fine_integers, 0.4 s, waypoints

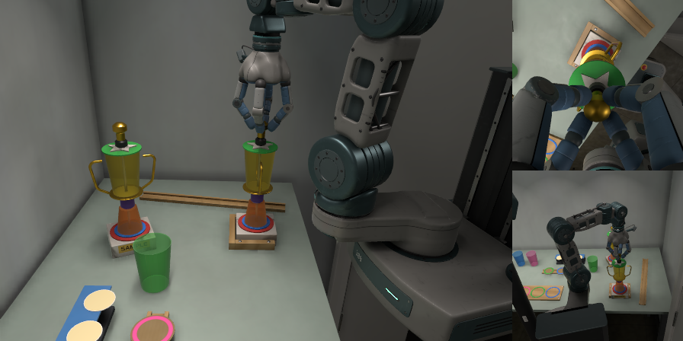R 310 -268 302, 0 0 -100, -88 48 0, 24, tips 0 -22 157, 21 0 157, 0 21 157, -22 0 157. Base. Camera 578 498 553, -29 -86 -41, -95 30 5
31042,-26834,30157,16006,-27030,-78,2382,0,-2189,15665,2104,0,15674,0,2093,15714,-2175,0,15656,0,0,0

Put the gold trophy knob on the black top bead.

31125,-26889,30050,14449,-27896,-78,2296,0,-2289,15661,2206,0,15674,0,2201,15715,-2280,0,15656,2,0,0
